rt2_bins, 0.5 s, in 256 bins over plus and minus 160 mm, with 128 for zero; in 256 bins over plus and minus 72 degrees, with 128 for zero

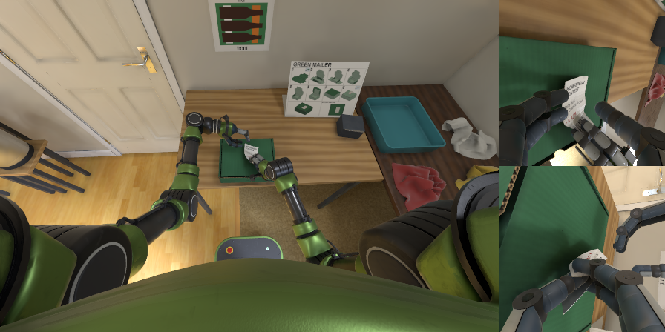R 511 -21 115, 73 46 -50, 43 27 86, 0, tips 0 -1 142, 12 -2 143, -12 3 144. L 591 21 154, -1 -64 -77, -1 -77 64, 30, tips 0 24 145, 12 -23 146, -12 -23 146. Base. Camera 94 26 883, 45 -3 -89, -4 -100 2

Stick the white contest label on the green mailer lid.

0 128 128 128 128 128 128 254 128 128 128 128 128 128 128 128 128 126 101 99 128 128 128 195 128 128 128 128 128 128 128 128 128 128 128 128
